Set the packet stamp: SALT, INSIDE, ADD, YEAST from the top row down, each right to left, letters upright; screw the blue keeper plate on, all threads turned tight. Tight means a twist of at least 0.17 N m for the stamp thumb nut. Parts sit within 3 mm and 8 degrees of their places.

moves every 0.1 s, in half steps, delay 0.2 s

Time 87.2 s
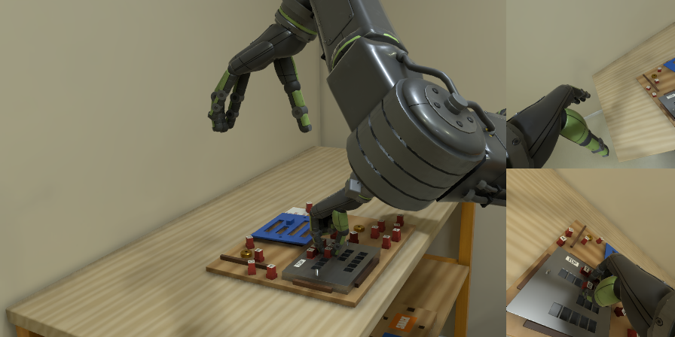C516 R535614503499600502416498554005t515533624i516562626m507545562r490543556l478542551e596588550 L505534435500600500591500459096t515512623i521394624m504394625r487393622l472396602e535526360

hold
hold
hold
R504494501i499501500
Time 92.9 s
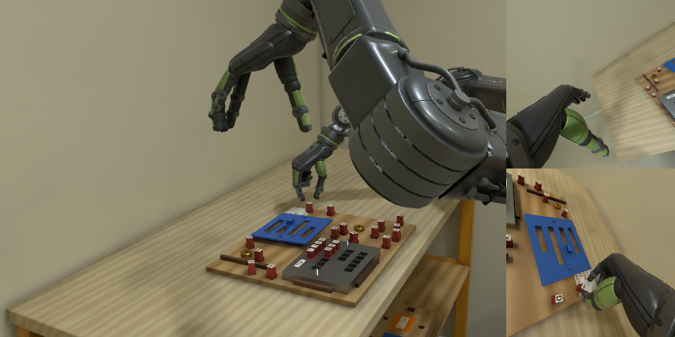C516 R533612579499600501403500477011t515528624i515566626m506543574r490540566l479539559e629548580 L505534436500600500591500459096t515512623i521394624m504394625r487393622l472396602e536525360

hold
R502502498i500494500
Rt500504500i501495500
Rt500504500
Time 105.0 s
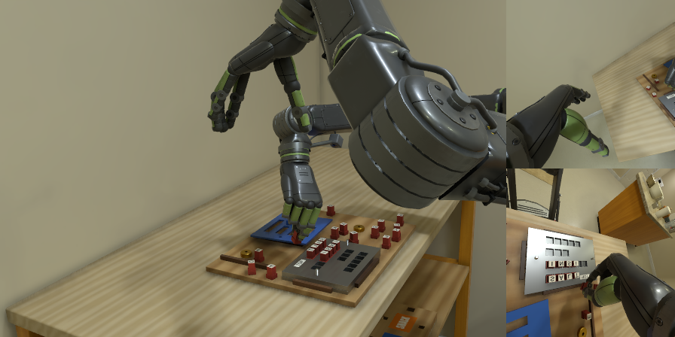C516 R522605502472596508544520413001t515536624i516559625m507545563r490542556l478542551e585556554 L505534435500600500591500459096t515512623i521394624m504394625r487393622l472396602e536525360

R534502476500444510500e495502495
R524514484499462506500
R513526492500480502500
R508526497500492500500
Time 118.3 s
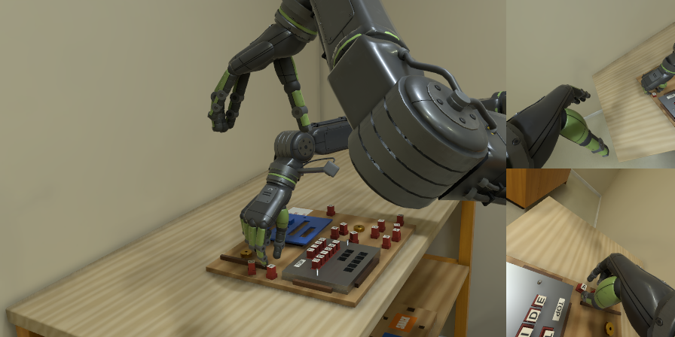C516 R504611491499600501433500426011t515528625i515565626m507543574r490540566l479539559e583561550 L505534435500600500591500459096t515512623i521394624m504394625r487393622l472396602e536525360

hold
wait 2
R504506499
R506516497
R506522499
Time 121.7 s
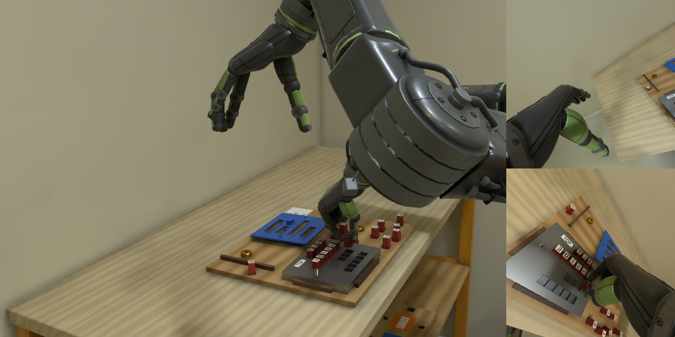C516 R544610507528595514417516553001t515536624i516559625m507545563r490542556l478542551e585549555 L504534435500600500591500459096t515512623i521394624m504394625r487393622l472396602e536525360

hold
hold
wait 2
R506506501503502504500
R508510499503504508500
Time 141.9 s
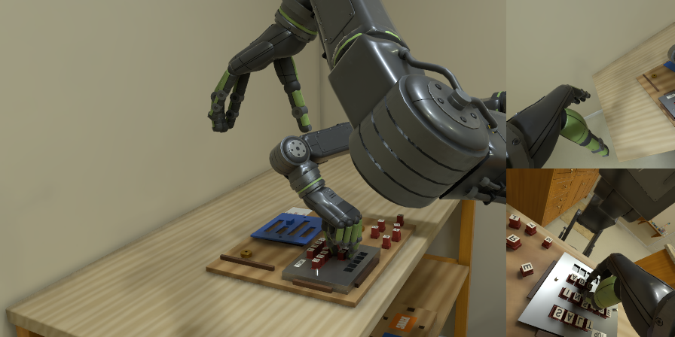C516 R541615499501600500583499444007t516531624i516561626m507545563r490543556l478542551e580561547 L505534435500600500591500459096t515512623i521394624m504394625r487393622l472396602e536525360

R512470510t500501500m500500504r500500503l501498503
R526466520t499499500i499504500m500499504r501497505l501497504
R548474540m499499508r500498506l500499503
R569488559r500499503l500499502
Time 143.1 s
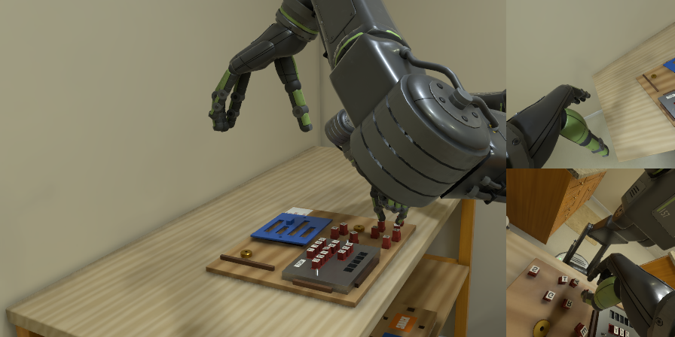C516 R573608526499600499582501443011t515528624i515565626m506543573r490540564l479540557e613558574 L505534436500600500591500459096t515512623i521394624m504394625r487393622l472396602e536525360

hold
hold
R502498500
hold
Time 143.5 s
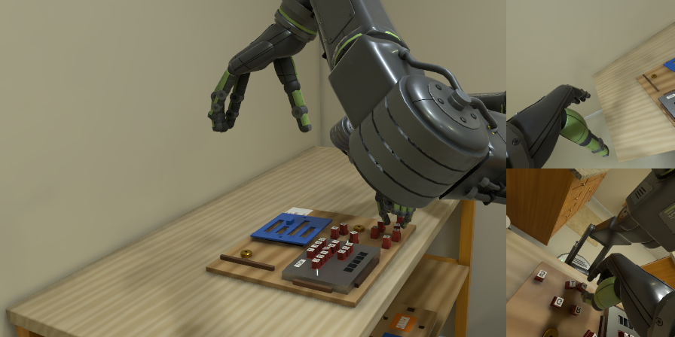C516 R575611528499600499582500443011t515528624i515565626m506543574r490540566l478540559e615559575 L505534436500600500591500459096t515512623i521394624m504394625r487393622l472396602e536525360

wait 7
R506510499500502500500
R508520499
R506522499
R504518499t499504501i500494500
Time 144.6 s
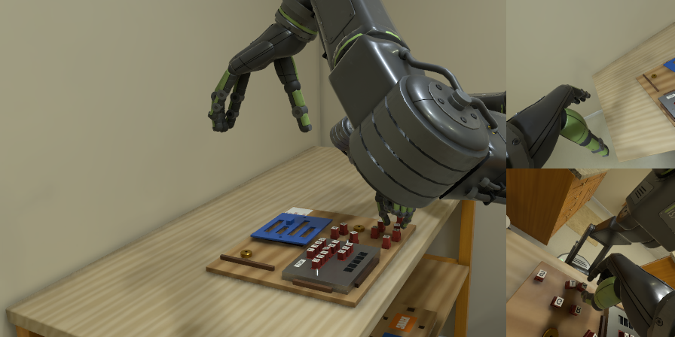C516 R575613528499600499582500442011t515528624i515565626m506543574r490540566l478540559e616560575 L505534436500600500591500459096t515512623i521394624m504394625r487393622l472396602e536525360

R502512500
Rt500505500i501494500
Rt500506500i500495500
Rt501505499i501495499
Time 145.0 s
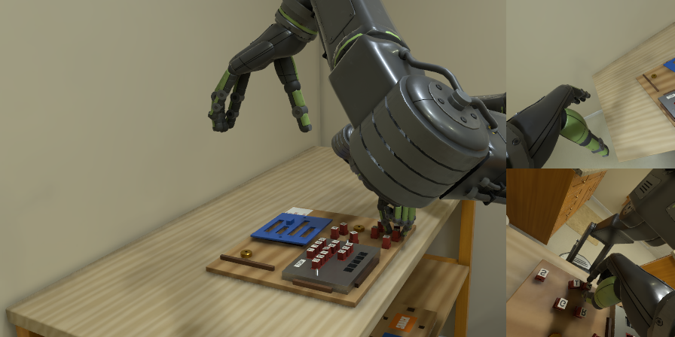C516 R576617528500600499582500442007t515531625i515561626m506543574r490540566l478540559e616561575 L505534436500600500591500459096t515512623i521394624m504394625r487393622l472396602e536525360

Rt501508497i501491497m500500498r500500498l501500499
R502496500t501511496i502488495m500500497r500500497l501500497
R502488500i502490496
R502478500t501512496m500500497r500500497
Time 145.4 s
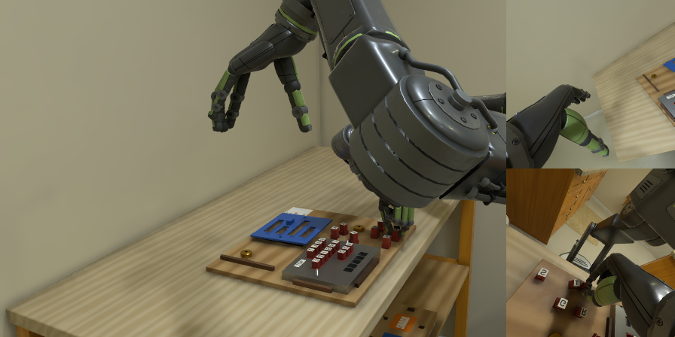C516 R575617528500600499582500442002t515534625i516558626m506543574r490540566l478540559e616561575 L505534436500600500591500459096t515512623i521394624m504394625r487393622l472396602e536525360

R500460498500504502500i502490497m500500497r500500497l500500498
R497446494501512504500m500500497l500500498
R489454482501530508500i501489496m500500497r500500497l500501498
R476472470500548512500
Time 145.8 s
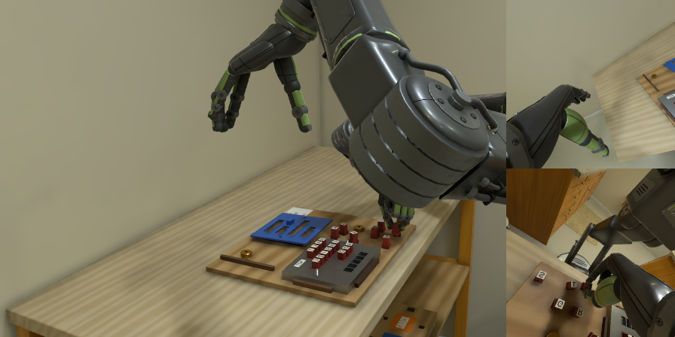C516 R575612527499600499581501441001t515535624i517558625m506544570r490540562l479540556e616560575 L505534436500600500591500459096t515512623i521394624m504394625r487393622l472396602e536525360

R469486459501566516500t501510497m500500497r500501497l500501498e522490508
R463496452503578520500e524492508
R461500448507582519500e515494505
R461500448509582519500m500500497r500501498l500501498e500496500
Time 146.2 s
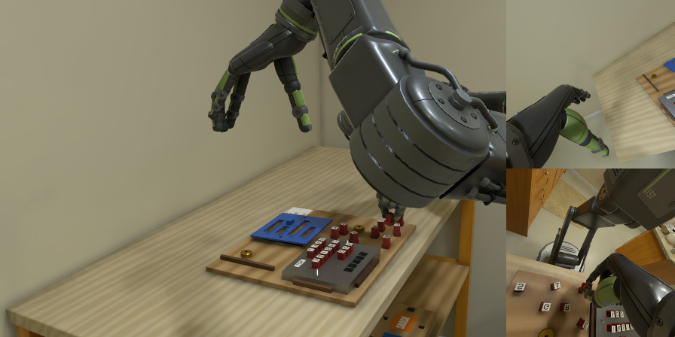C516 R570605521491600502556507418001t515535624i516558625m506544567r490540559l479541554e620557577 L505534436500600500591500459096t515512623i521394624m504394625r487393622l472396602e536525360

R458498446511580518500e481490495
R458498446513578516500
R461500450514572512500m500501499r499501499
R466502455514566510500
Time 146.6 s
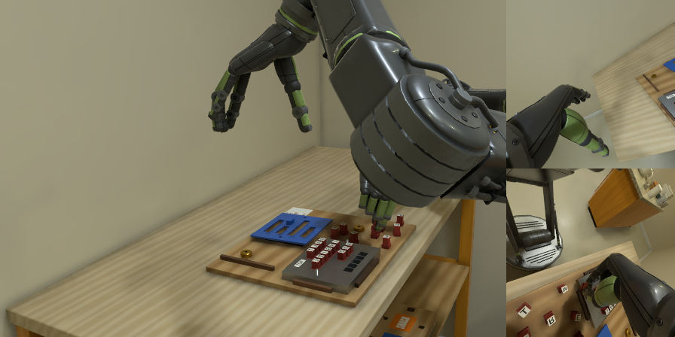C516 R560605511483597519496518402001t515535624i516558625m507544564r490541557l478542551e619555577 L505534436500600500591500459096t515512623i521394624m504394625r487393622l472396602e536525360

R476512468511548506500
R487522482507526505500
R497524494502510502500
R502520500
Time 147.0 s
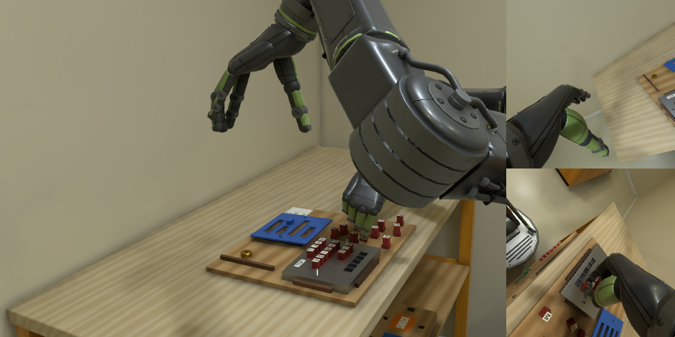C516 R553606502490593535451526417002t515535624i516558625m507545563r490542556l478542551e606554571 L504534435500600500591500459096t515512623i521394624m504394625r487393622l472396602e536525360

R502510502
R502502502500500502500
hold
R504498499
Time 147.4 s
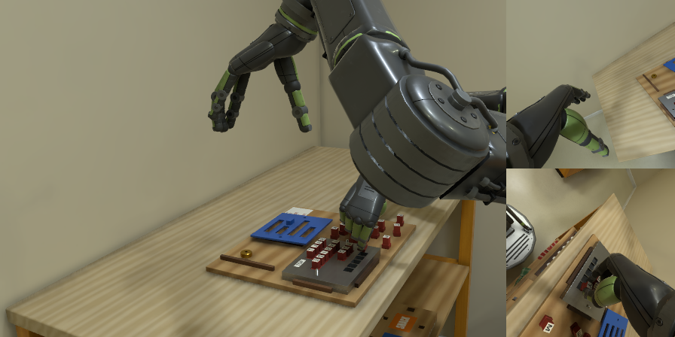C516 R552611502491593536448527419002t515535624i516558625m507545563r490542556l478542551e604557570 L505534436500600500591500459096t515512623i521394624m504394625r487393622l472396602e536525360

hold
hold
hold
R504504501496504503500
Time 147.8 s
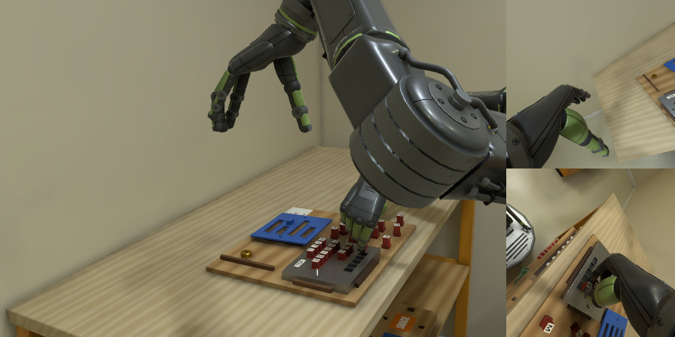C516 R552611502491593536447526419002t515535624i516558625m507545563r490542556l478542551e604557570 L505534435500600500591500459096t515512623i521394624m504394625r487393622l472396602e536525360

R507510503490508504500
R506508499484506501500
R506502497477502496500
R502500502470500493500
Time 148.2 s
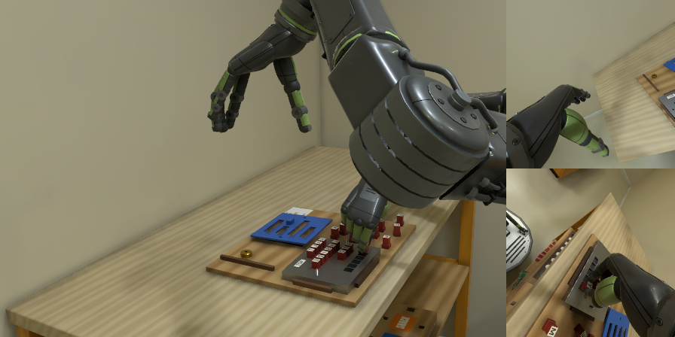C516 R553613501491595530444520420002t515535624i516558625m507545563r490542556l478542551e608559571 L505534435500600500591500459096t515512623i521394624m504394625r487393622l472396602e536525360

R500504510468500491500
R500508514466500492500
R498510514468500491500t502508498i501492497r500501500
R500506510479500496500t501503499i501497499r500501500
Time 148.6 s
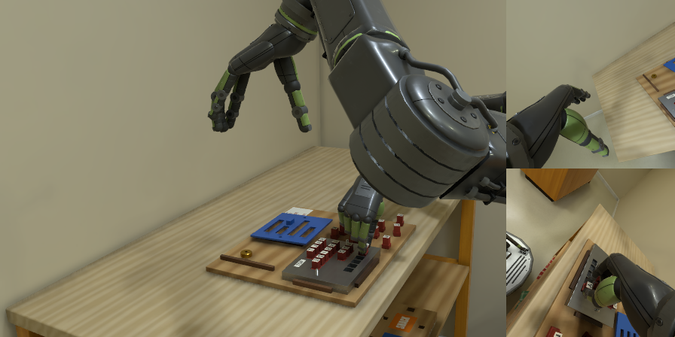C516 R553613502496599511445507417002t514535624i516557625m507545563r490542556l478542551e614561574 L505534436500600500591500459096t515512623i521394624m504394625r487393622l472396602e536525360

Rt500499500i500501500r500499500
Rt500497500i500503500r500499500
Rt499497500
Rt500498500
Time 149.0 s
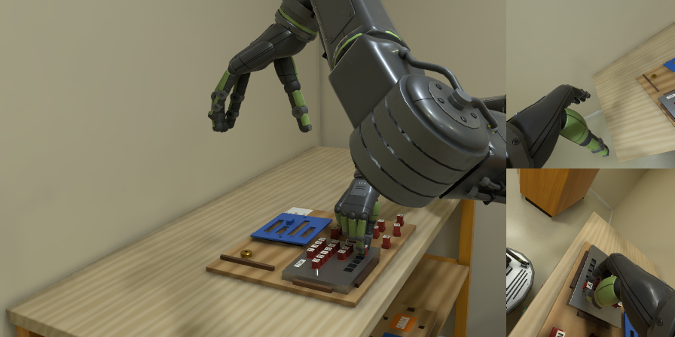C516 R552615503498600498445497417004t514533624i516559625m507545563r490542556l478542551e620563576 L505534436500600500591500459096t515512623i521394624m504394625r487393622l472396602e536525360

Ri499502500m500500502r500499502l500499501
Ri499502500m500500504r500499506l501497503
Rm500499504l500499504
Rt501499500i500501500m500499507l500499503
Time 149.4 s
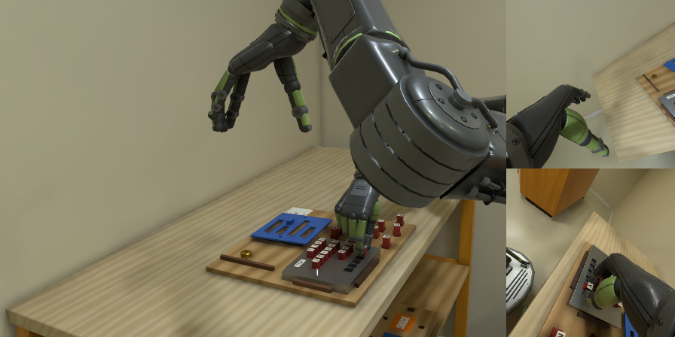C516 R553615503499600498445498417007t514531624i515562625m507545565r490541558l478541552e620563576 L505534436500600500591500459096t515512623i521394624m504394625r487393622l472396602e536525360

R502494500r500500502l500501504
R502486500m499501504r500500502l501499504
R502478502500498500500m499500502r500500502l501499504
R501472508500490500500m500500502r500500502
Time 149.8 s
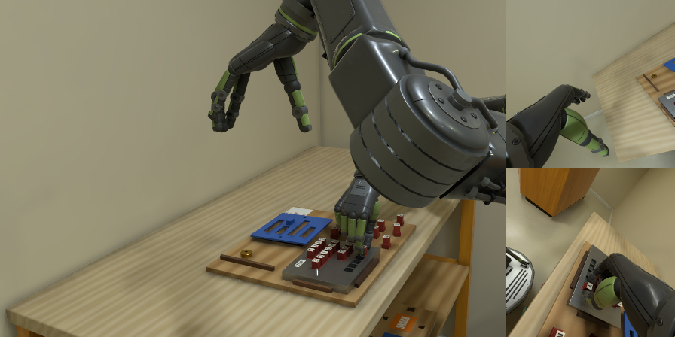C516 R553614503499600498445498417008t515530624i515563625m507544571r490541562l478540556e620563576 L505534436500600500591500459096t515512623i521394624m504394625r487393622l472396602e536525360

R501470518502480500500t500498500i500502500m500500502r500500502
R500480535502460500500m500500502r500500502
R498492547502442500500
R495498556500430500500e470498489
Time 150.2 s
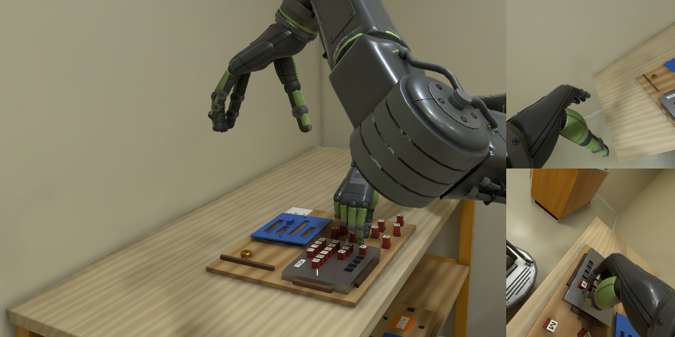C516 R553609506499600499455499411009t515529624i515564625m506544573r490540565l479539559e620561576 L505534436500600500591500459096t515512623i521394624m504394625r487393622l472396602e536525360

R496498562500422500500
R498498559502424502500
R499500553502430502500
R499504541502446502500
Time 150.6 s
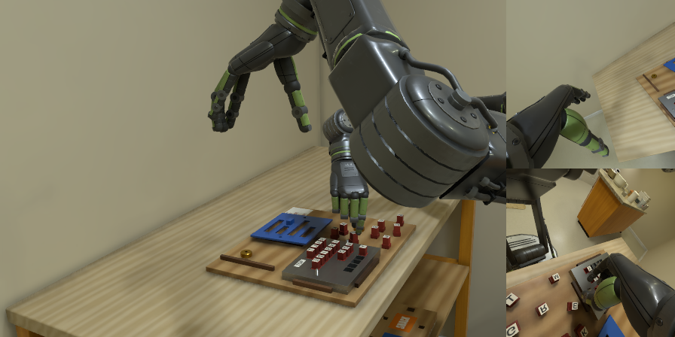C516 R551608519499600499507499400011t515528624i516565625m506544574r490540566l479539559e615561574 L505534436500600500591500459096t515512623i521394624m504394625r487393622l472396602e536525360

R500510526502466502500
R502514514502482500500
R503514506
hold
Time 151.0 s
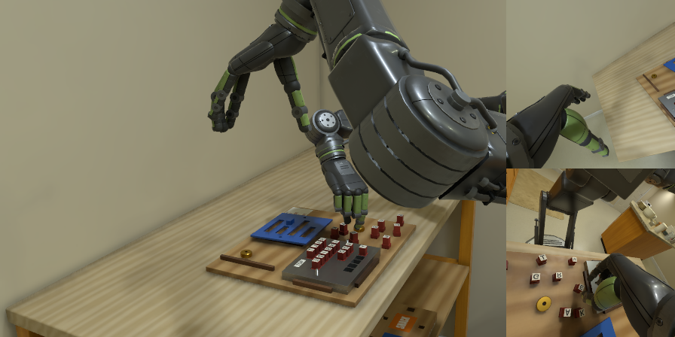C516 R551610527499600500541500409011t515528624i516565625m506544574r490540566l479539559e607562571 L505534436500600500591500459096t515512623i521394624m504394625r487393622l472396602e536525360

hold
hold
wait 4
R504508499
R508518499
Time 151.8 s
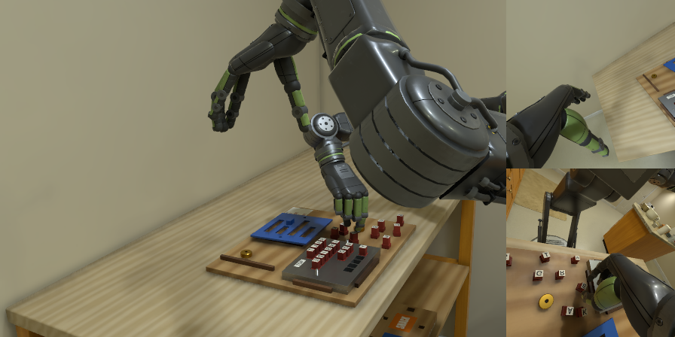C516 R551611527499600500542500409011t515528624i516565625m506544574r490540566l479539559e607562571 L505534436500600500591500459096t515512623i521394624m504394625r487393622l472396602e536525360

R508522499
R504518499t500505500i500496500
R502512500
Ri500495500e498494500
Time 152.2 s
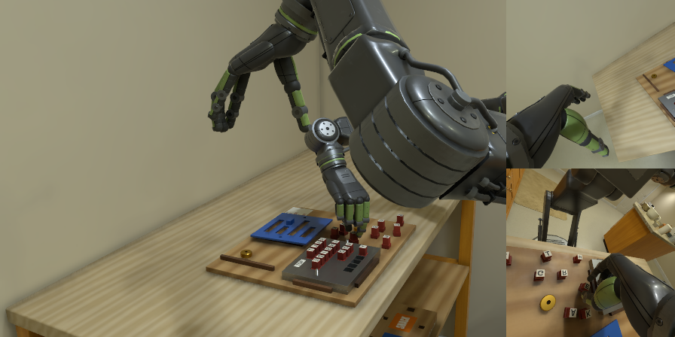C516 R552615527499600500542500409011t515528624i516565625m506544574r490540566l479539559e608564571 L505534436500600500591500459096t515512623i521394624m504394625r487393622l472396602e536525360

Rt500504500i500495500
Rt500503500i500495500
Rt500503500
Rt500503499i500496499
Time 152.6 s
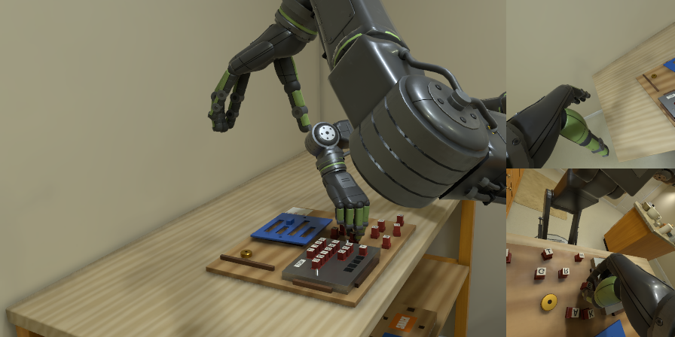C516 R552617527499600500542500409003t515533624i516560626m506544574r490540566l479539559e608563571 L505534436500600500591500459096t515512623i521394624m504394625r487393622l472396602e536525360

Rt501507498i501493497m500500498r500500498l500501498
Rt501511496i502489495m500500497r500500497l501500497
R502492500i502490496
R502482500t501512497i502489497m500500497r500500497l501501497
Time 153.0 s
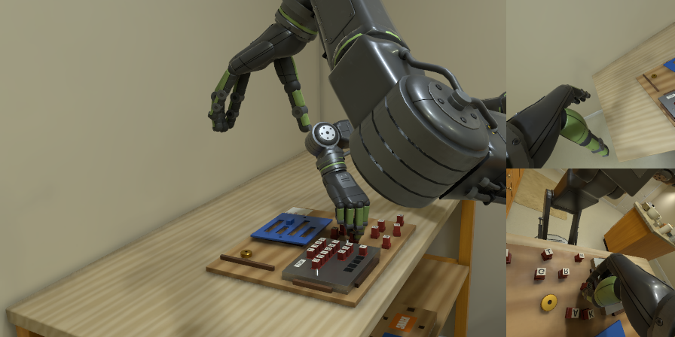C516 R552617527499600500542500409002t515534624i516558625m506544573r490541565l479539558e608563571 L505534436500600500591500459096t515512623i521394624m504394625r487393622l472396602e536525360

R502464498502498502500t501511497m500500497r500500497l501500498
R500452490504494499500m500500497l500500498
R498454468510482496500m500500497r500500497l500500498
R498466440519468495500
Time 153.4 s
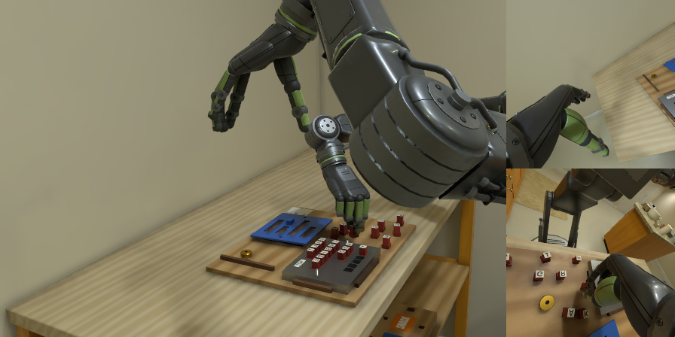C516 R552611527499600501543501410001t515535624i516558626m506544570r490540561l479540555e608562571 L505534436500600500591500459096t515512623i521394624m504394625r487393622l472396602e536525360

R497482411530452495500m500500497r500501497l500501498
R496494395536442498500e396476414
R497500399535446500500m500500497r500501498l500501498e405476407
R500504419527456503500e429470419
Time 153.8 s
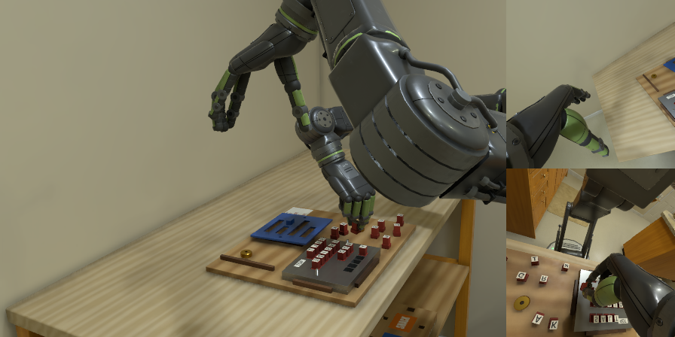C516 R551606512500598518567513427001t515535624i516558626m506544566r490541558l479540553e594557563 L505534436500600500591500459096t515512623i521394624m504394625r487393622l472396602e536525360

R502514451517472503500m500501497r500501499l500501499e456472445
R503524479509486503500e481490473
R503522495
R502514500t502511497r499501499
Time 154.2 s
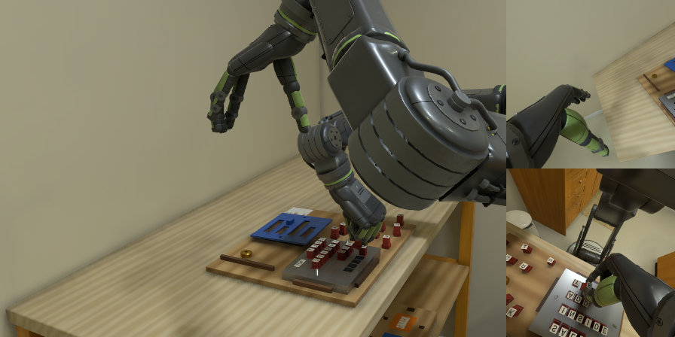C516 R549608497491593535584526452001t515535624i516558626m506545563r490542557l478541551e578551546 L504534435500600500591500459096t515512623i521394624m504394625r487393622l472396602e536525360

hold
hold
hold
R504498501
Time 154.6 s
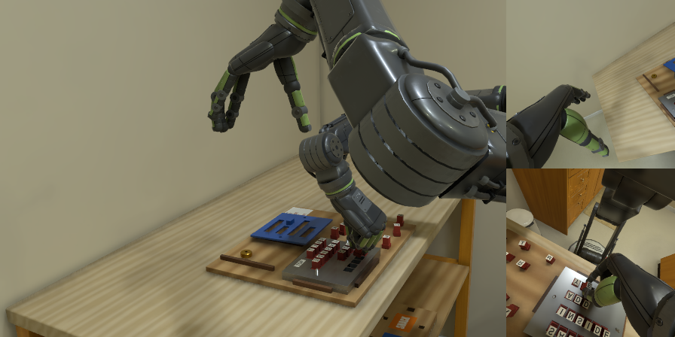C516 R549611497491593535584526453002t515535624i516558626m506545563r490543556l478542551e577552545 L505534436500600500591500459096t515512623i521394624m504394625r487393622l472396602e536525360

hold
hold
hold
hold
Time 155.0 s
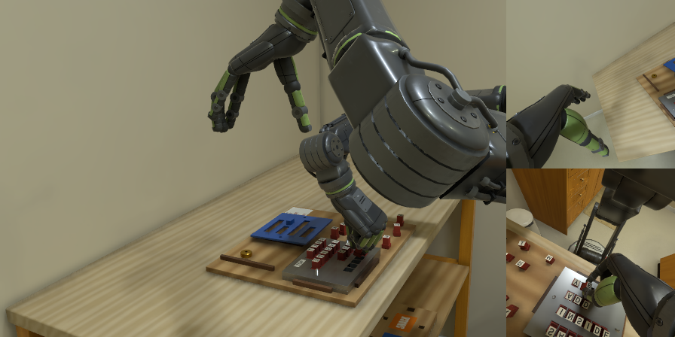C516 R549611497490593535584526453002t515535624i516558626m506545563r490543556l478542551e577552545 L505534435500600500591500459096t515512623i521394624m504394625r487393622l472396602e536525360

R503504504500504498500
R505510505500508498500
R504508501491506495500
R504500497479502496500
R503500504470500493500
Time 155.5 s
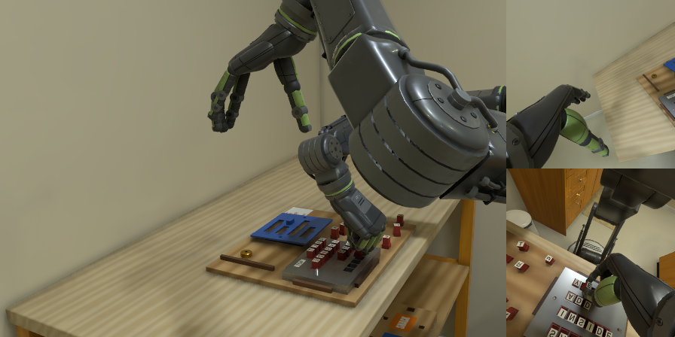C516 R550612498492593535583525451002t515535624i516558626m506545563r490543556l478542551e578553545 L505534435500600500591500459096t515512623i521394624m504394625r487393622l472396602e536525360

R502504512466500492500
R501508516466500492500
R499508516468500493500t501508497i501492497
R500506510481500495500t500503499i500497499
